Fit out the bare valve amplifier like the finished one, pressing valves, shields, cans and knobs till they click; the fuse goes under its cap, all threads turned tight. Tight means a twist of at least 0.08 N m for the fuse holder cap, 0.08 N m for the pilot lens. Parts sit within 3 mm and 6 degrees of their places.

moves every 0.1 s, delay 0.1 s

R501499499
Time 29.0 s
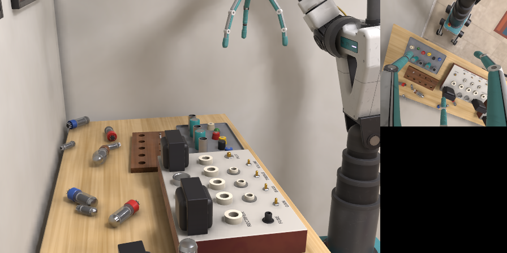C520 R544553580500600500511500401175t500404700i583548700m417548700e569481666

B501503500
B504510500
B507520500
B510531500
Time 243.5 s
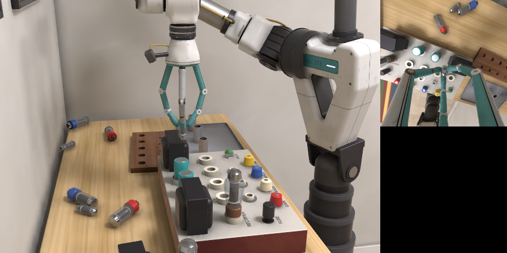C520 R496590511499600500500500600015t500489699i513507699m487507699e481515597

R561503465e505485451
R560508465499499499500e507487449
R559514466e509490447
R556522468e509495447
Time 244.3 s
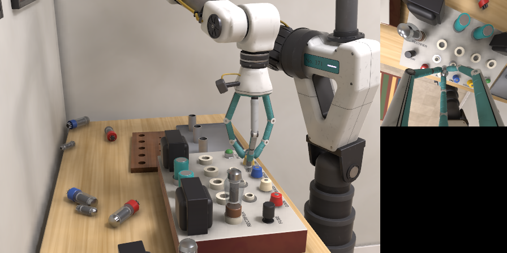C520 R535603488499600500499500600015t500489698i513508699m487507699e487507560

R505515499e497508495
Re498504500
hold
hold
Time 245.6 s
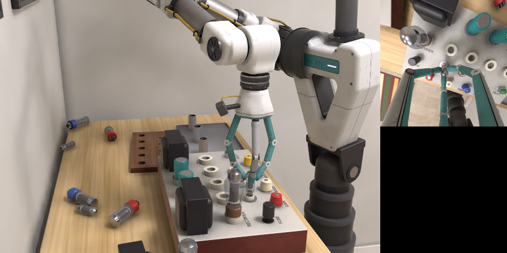C520 R534612480500600498499502600015t500489698i513508699m487508699e486513551

R502506500t500510497i481493493
hold
hold
hold
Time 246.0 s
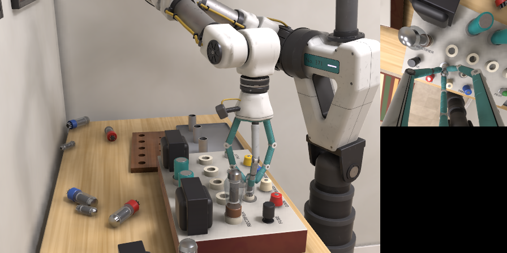C520 R534613480500600497499503600014t500490698i513508699m487508699e486513551

R501505500
R501507500
R501509500
R501509500
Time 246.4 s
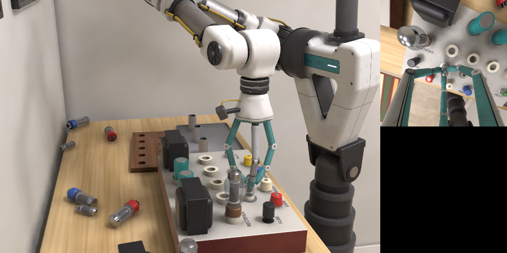C520 R534614480500600497499503600014t500490698i513508699m487508699e486514551

hold
Rt500509497i480494494m519491493
hold
R501504500
R501503500
hold
R501503500
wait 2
Rt500505499i490497497m510496497
Rt500499500i500500501m500500501
Ri501500500m499500500
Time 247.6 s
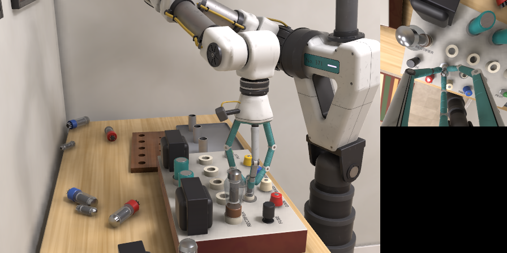C520 R534614480500600497499503600015t500490698i513508699m487508699e486514550

Rt500498500i501501500m499501500
R502500500i501501499m499501499
Rt500497500i502502500m498501500
Rt500490500i507504500m493504500
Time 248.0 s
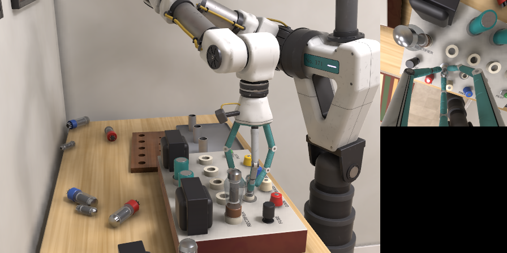C520 R534615480500600498499502600019t500487699i515509699m485509699e485514550

Rt500489500
Rt500492501i504502500m496502500
hold
hold
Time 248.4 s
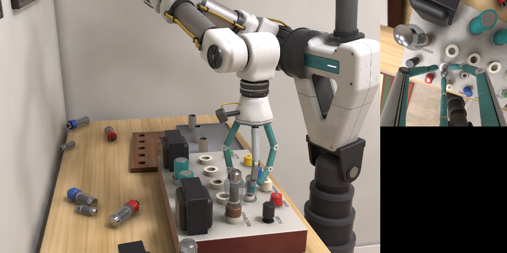C520 R534615480500600497499503600037t500476699i522513699m479513699e485514550

hold
R501494500t500503500i498499500m501499500
R501487500t500503499i497498499m503498499
R500475500500499500500t500508498i491494498m509495498
R497465503500498500500t500501500i500499500m500500501
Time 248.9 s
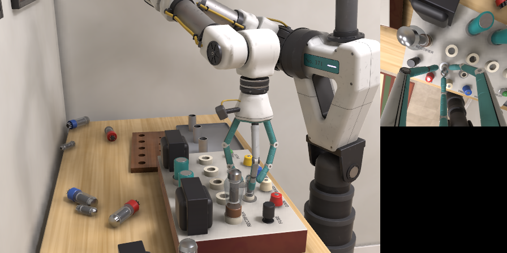C520 R534612480500600497499503600032t500478699i519512699m481511699e486514551

R483463517501493502500t500504499i495497499m504497499e498487531
R467467532502489504500t500496501i503502501m497502501e493490548
R454476545503486506500e489496560
R447485550503485506500e487505565
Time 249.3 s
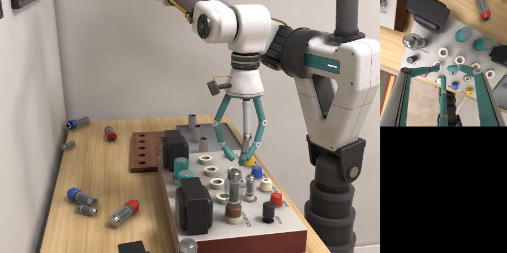C520 R526601487497600498490502600026t500480699i517509698m483510698e485509560

R445492552504485506500i502501501e488511566
R445496552504485506500e491515565
R445499552505485506500e495516563
R445500552505484506500e498519563
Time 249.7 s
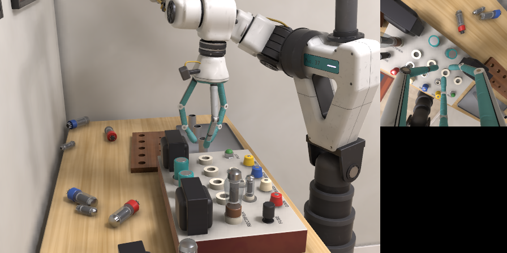C520 R506598505491600500472497596031t500478699i519511700m481511699e481512584

R446502552505484506500e502520562
R446504552505485506500e505521561
R445505552505485506500
R445506552506485506500
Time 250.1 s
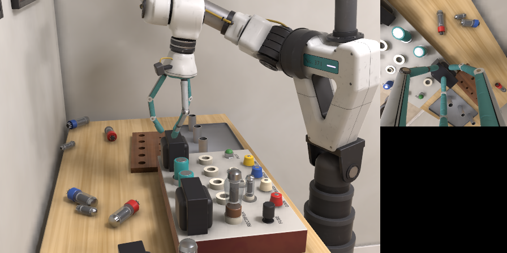C520 R486599524484599503455490589031t500478699i519511700m481511699e481518606

R445507552506485506500
R446508552506485506500e515527549
R446509552507485506500e517525547
R446510552507485506500e518525543
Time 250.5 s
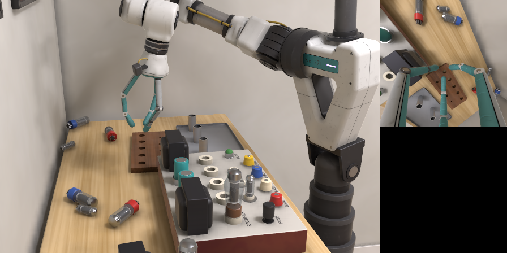C520 R466602542477597506441481579031t500478699i519511700m481511699e485528625

R446511551507485505500e518526539
R446512551507485505500e518524534
R446514551508485505500
R446515551508485505500
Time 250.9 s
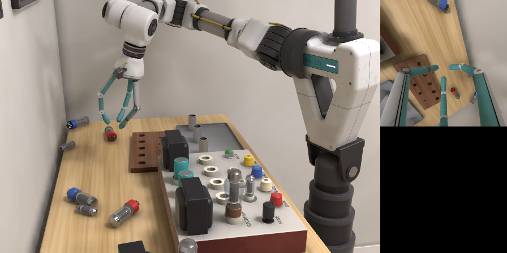C520 R448606558471595508430473567031t500478699i519511700m481511699e491536638

R447518551508485505500
R447519551508485505500
R448522550508486505500
R449526549508486505500
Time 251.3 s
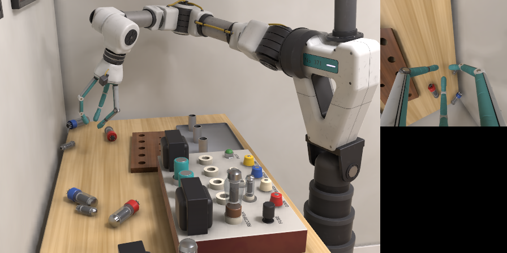C520 R426613579464593511421463548031t500478699i519511700m481511699e497544647

R453532545508486505500e508514509
R459536540508487505500e504511506
R472533528507490504500
R484526516505493503500
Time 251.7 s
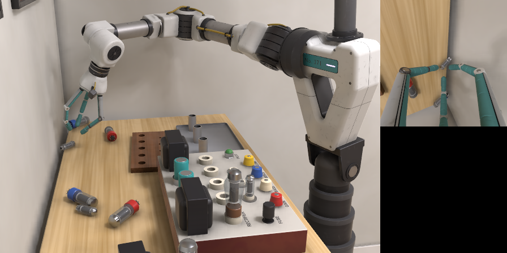C520 R409624594458590513416456531031t500478699i519511700m481511699e499549651

R494515506503496502500
hold
hold
R502499499
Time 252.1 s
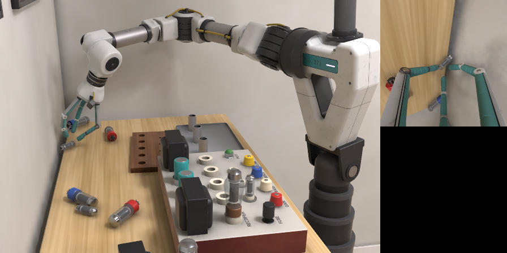C520 R406630597455588514416453526031t500478699i519511700m481511699e499550651

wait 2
Rt500504501i495497500m503498501
hold
Rt500505500i495497500m504498500
Rt500506500i496498500m505497500
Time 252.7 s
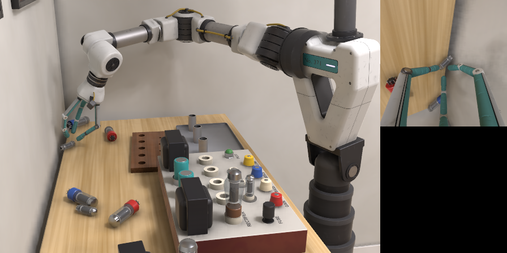C520 R406630597455588514416453526025t500481700i516509700m483510700e499550651

Rt500505498i495497498m506497498
Rt500502500i498499500m502499500
Rm501499500
Rt500500501
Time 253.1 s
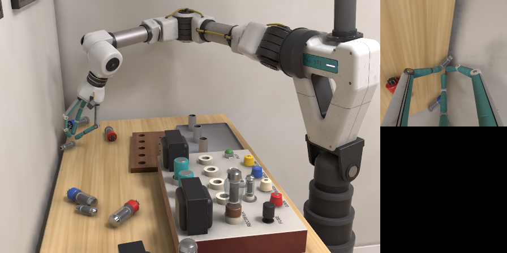C520 R406630597455588514416453526015t500486700i511507699m488507699e499550651

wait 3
R500501498
R498505496500499500500
R497508496
R496509497
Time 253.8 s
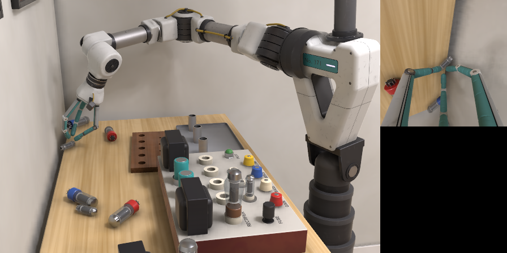C520 R405631596455588514415453525014t500487700i512507700m489506699e499550650

R497509498499500500500
R497508500
R498505501
R499503501
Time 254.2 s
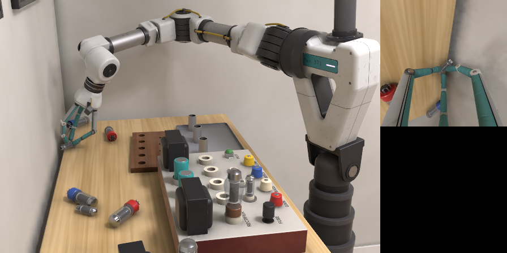C520 R404635596455588513415453526014t500487700i511507699m489506699e497550649

R503503501
R507503501
R514502502i502498500
R520502504i502497500m499499500
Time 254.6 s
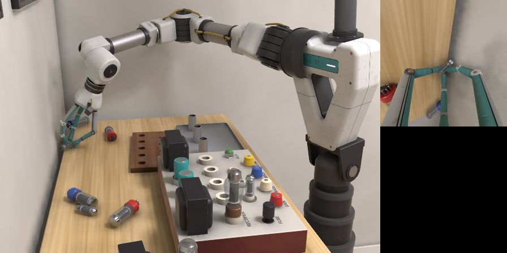C520 R404635596455588513416453526015t500487700i511509699m489508699e498551649

R524502505i501497500
R525500505
R525498504i499500500
R523497503
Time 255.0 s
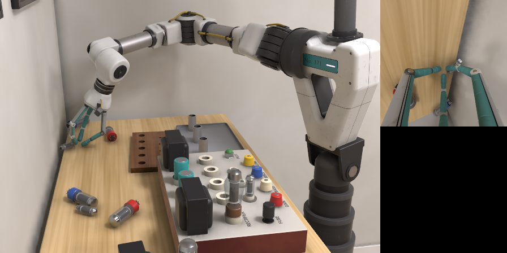C520 R412636598455588513415453526015t500487700i513505699m488507699e502553653

R519498503i499501500
R514497502
R508491501
R504484500
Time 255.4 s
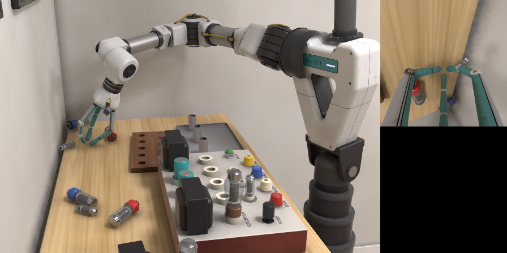C520 R418636599455588513415453526014t500487700i512507699m488507699e506556657

R502479499
R502479499
R502485500
R501491500
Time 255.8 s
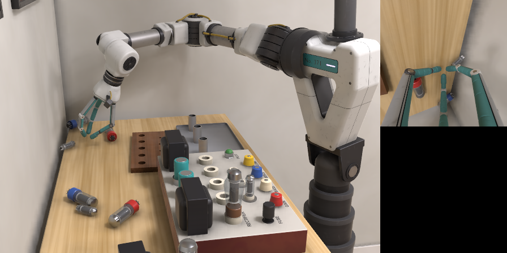C520 R418630599455589513415453526014t500487700i512507699m488507699e507556658

hold
hold
hold
hold
R501498499497506501500t500497500i502502500m498501500
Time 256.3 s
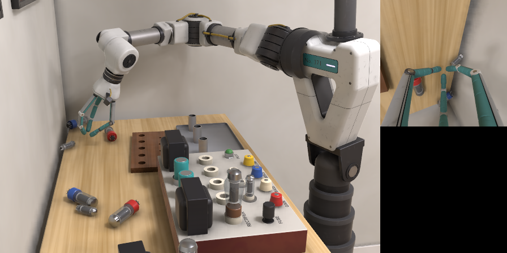C520 R418628599455589513415453526014t500487700i512507699m488507699e507556658

R501498499493513502500t500492500i507504500m493504500
R501499499487526503500t500491500i507504500m493504500
R502499500482537505500i505503500
R502498500478545506500
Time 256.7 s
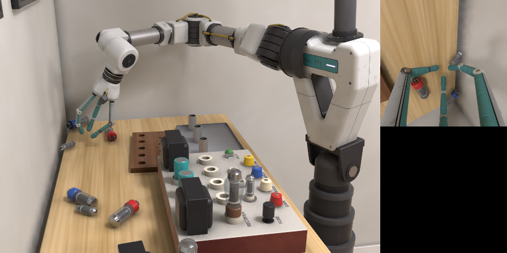C520 R418628599456589513424455546030t500478700i518510699m482510699e507556658

R501498500475549506500
R501498500474551506500
R501498499474552506500
R501499499475552506500
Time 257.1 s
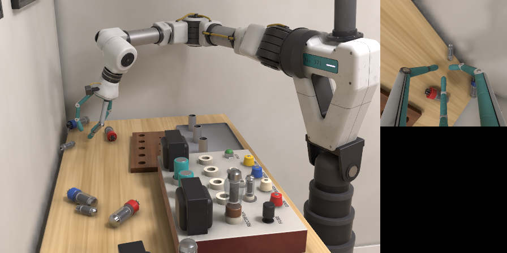C520 R418628599457589513461469587032t500477700i519511699m481511699e507556658

R501498499475552507500
R501499500475552506500
R501498500475552506500
R502498500475552506500
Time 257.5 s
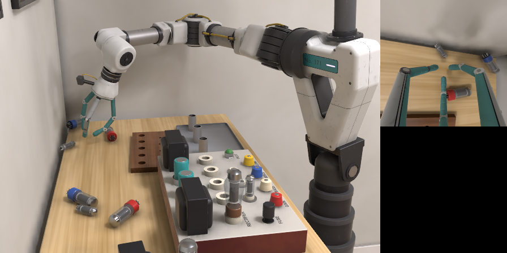C520 R418628599458590512530501595032t500477700i519511699m481511699e507556657

R502498499476552506500
R501498500476552505500e499498500
R501499500476552505500
R500498500476552505500
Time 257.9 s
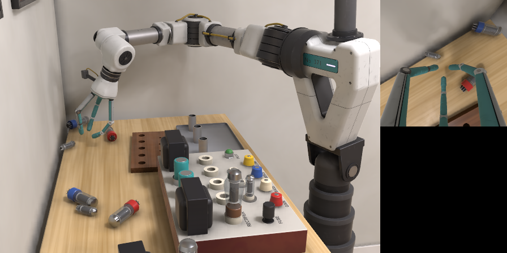C520 R418628599460591511578528556032t500477700i519511699m481511699e507556657

R501499499476553505500
R499498499476553505500
R497499499477553505500
R494498499477553505500
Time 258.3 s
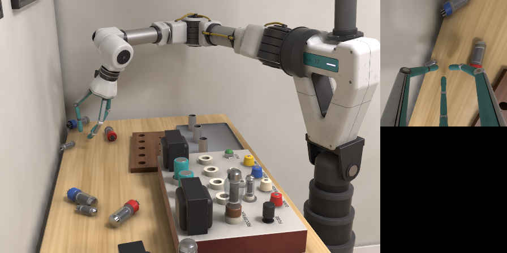C520 R418629599461591510591540489032t500477700i519511699m481511699e507556657

R492499499477553505500
R490499500477553505500
R489499500477553505500
R488500500477553505500
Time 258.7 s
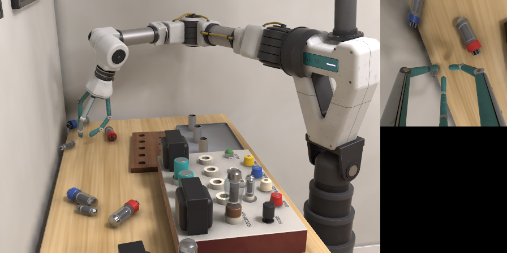C520 R414629599462592509561533428032t500477700i519511699m481511699e505556656

R488499499477553505500
R489499499477553504500
R490499499478553504500
R492499499479552504500
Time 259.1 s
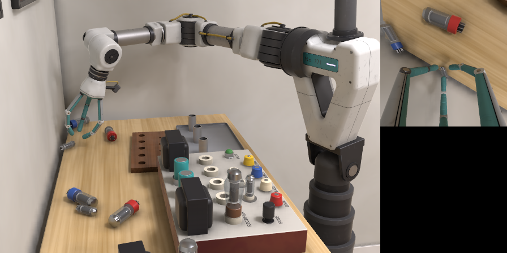C520 R410629599462592508511513402032t500477700i519511699m481511699e503555654

R494499499480548504500
R497499499484538503500
R499498500489527502500
R501498500494515501500
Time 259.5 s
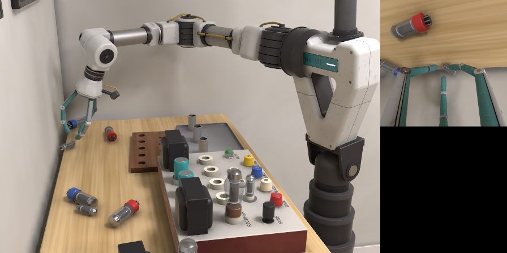C520 R407629598463593508452488413032t500477700i519511699m481511699e501556652

R502498499497507501500
Re499493499
hold
Re498490498
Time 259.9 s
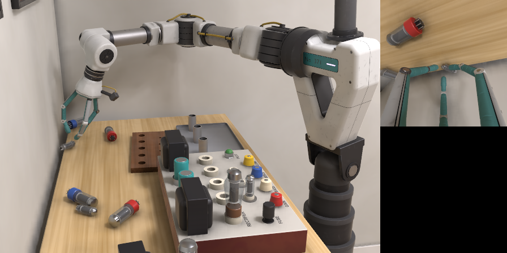C520 R407629598463593508444484419032t500477700i519511699m481511699e501555652

hold
hold
R501499500
R499501502500499500500
R496505505500497500500
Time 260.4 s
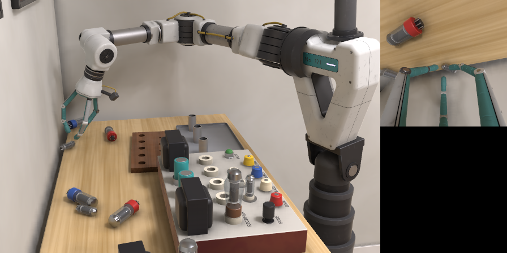C520 R407629598463593508444484419032t500477700i519511699m481511699e501554652

R495511506
R496518505500497500500
R498520502
R500517500
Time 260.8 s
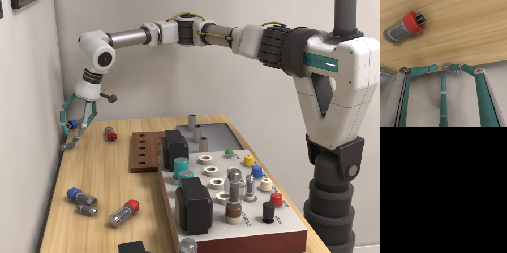C520 R405633600463593506446484417032t500477700i519511699m481511699e501555652

R501510499
hold
hold
hold
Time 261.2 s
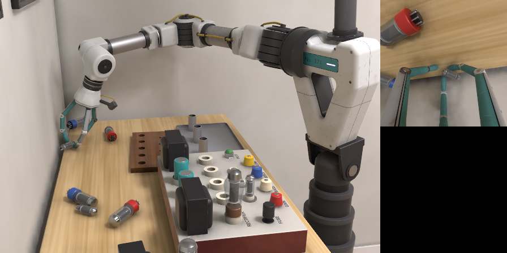C520 R405638600463593506447484417031t500477700i518511699m481511699e500555652

Ri499499501m502499501
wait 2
Rm502499501
Ri502500501
Rm502499501
hold
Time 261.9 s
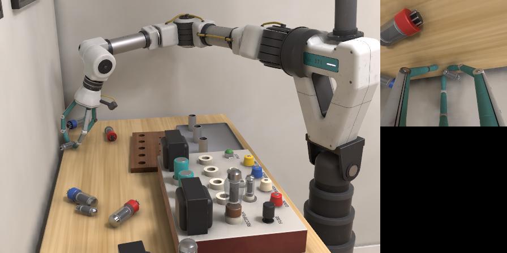C520 R405638600463593506447484417028t500477700i517510700m484510701e500555652

hold
Rm504498499
hold
Rm504497499
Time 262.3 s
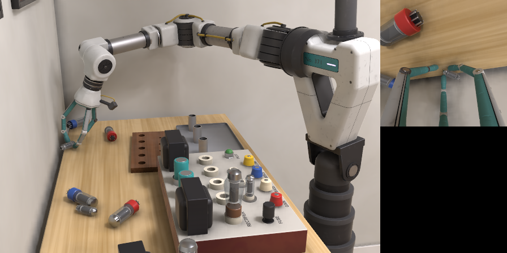C520 R405638600463593506447484417027t500477700i517510700m485509702e500555652

Ri501500500m505497498
Rm504498499
Rm503500499
R502499500m502501500
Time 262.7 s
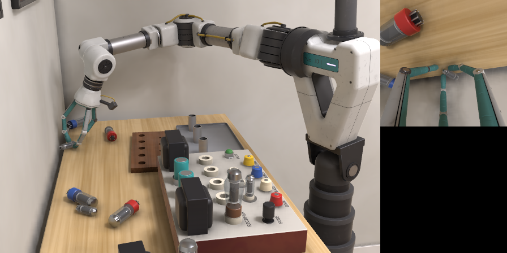C520 R405638600463593506447484417025t500477700i517510699m487506701e500555652

R502490500501500499500
R501478500m502501500
R500460499500499498500i499499500
R501446499500498496500i498499500
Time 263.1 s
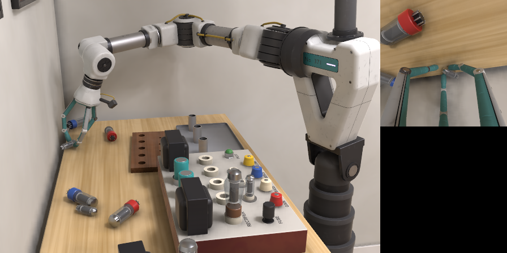C520 R405635600464593506447485417026t500477700i519511700m488507701e500555652

R503440497503488493500i499500500m504498499
R505442492507475491500
R510454484511462491500m503498499e489486489
R516467476513453492500e489487488
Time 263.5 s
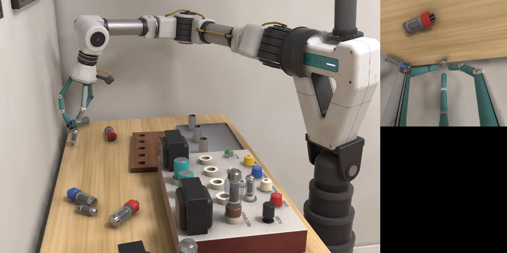C520 R406617599469595505457491410023t500477700i518510700m491506700e499552650

R521479470514448493500e490490489
R524487467514445494500e491493489
R525492464514444494500e491495489
R527495463513444494500e492494488
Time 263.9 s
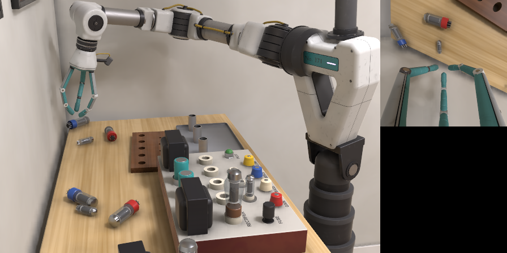C520 R412608590475597504515508401023t500477700i518510700m492505700e496548647

R528498462512445494500e491494488
R528500460511445494500
R529502459510444495500
R530503458510444495500
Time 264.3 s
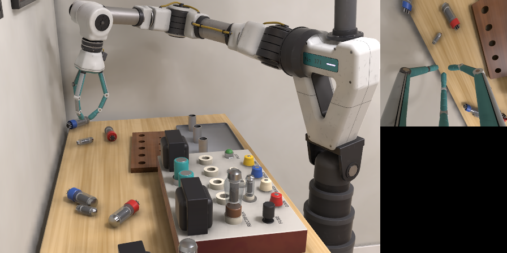C520 R421608577480598504573518434023t500477700i518510700m492505700e492545642

R531505458509444495500
R532506458509444496500e490496484
R534508459507444500500e494497491
R535508460504444505500
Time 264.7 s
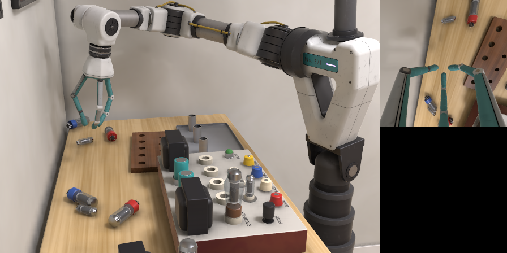C520 R432610562483599503599517497023t500477700i518510700m492505700e488544637

R536509464499446511500
R536510468493449515500
R534511473486452517500
R532511477481455517500
